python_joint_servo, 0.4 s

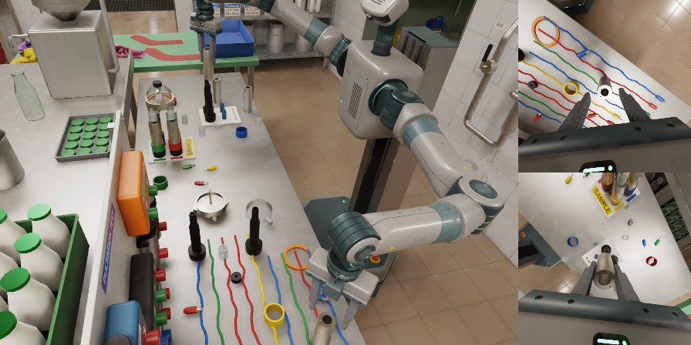R joints 120 46 -106 84 -70 98 -12, 639 -346 310, 0 0 -100, 76 -65 0, 42. L joints 95 85 -85 76 88 -100 35, 463 751 160, 0 0 -100, -71 71 0, 68. Torso joints 600. Base. Camera 717 1108 888, -17 -75 -64, -98 19 4
right.servo_j([2.100, 0.797, -1.846, 1.471, -1.219, 1.713, -0.208])
right.gripper.move(0.042)
left.servo_j([1.661, 1.486, -1.482, 1.326, 1.534, -1.745, 0.619])
left.gripper.move(0.068)
torso.move(0.600)
base.move(0.000, 0.000, 0.000)

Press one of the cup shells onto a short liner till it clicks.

right.servo_j([2.075, 0.813, -1.852, 1.480, -1.243, 1.689, -0.210])
right.gripper.move(0.030)
